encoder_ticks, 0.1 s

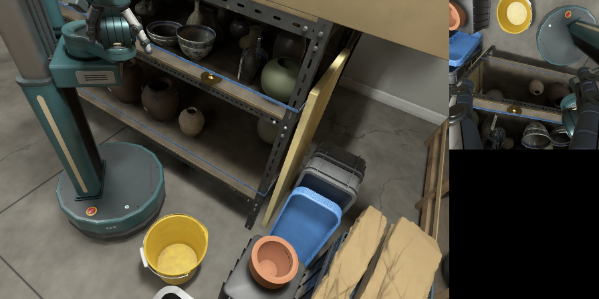R joints 41 43 1 76 3 103 125, 204 -339 1141, 5 2 -100, -88 48 -4, 106, tips 0 -63 122, 10 62 123, -10 62 123. Torso joints 633. Camera 276 -913 1424, 22 65 -73, 97 -21 11
2513,2541,2059,2917,2085,3223,3475,106,0,-63,122,10,62,123,-10,62,123,633

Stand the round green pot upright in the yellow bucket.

2498,2503,2044,2969,2117,3188,3280,106,0,-63,122,10,62,123,-10,62,123,633
